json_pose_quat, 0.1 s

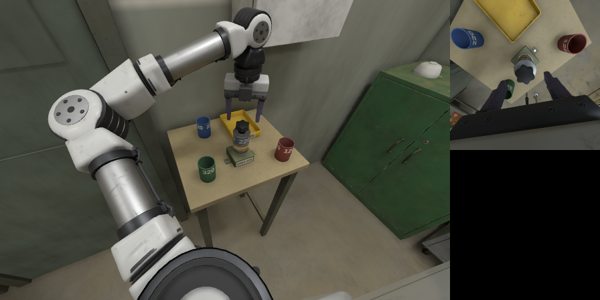R 657 -187 190, 1 0 -100, -38 -93 0, 76. Camera 248 -21 499, 67 -18 -72, -26 -97 0
{"arm": {"position": [0.657, -0.187, 0.190], "rotation": [0.001, -0.981, 0.192, -0.003], "gripper": 0.076}}

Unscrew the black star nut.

{"arm": {"position": [0.658, -0.187, 0.168], "gripper": 0.058}}
